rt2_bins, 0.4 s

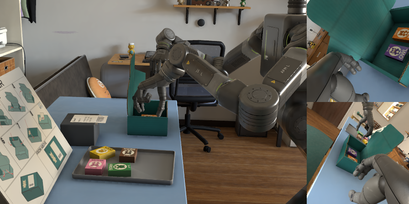R 463 -253 987, 4 24 -97, 16 96 25, 32, tips 15 24 124, 23 70 125, 6 70 125, -10 40 66, -21 39 59. L 498 141 969, 9 6 -99, -88 46 -5, 52, tips 15 -13 125, 24 -80 125, 6 -80 125, -10 -40 65, -21 -39 59. Base. Camera 456 1342 1341, 2 -96 -27, -100 -3 3

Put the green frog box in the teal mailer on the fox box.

0 128 128 128 128 128 128 171 128 128 128 128 128 128 128 128 128 128 128 128 128 128 128 138 188 126 137 121 71 113 128 129 128 128 127 128 128 127 128 128 128 129 128 128 128 128 128 128
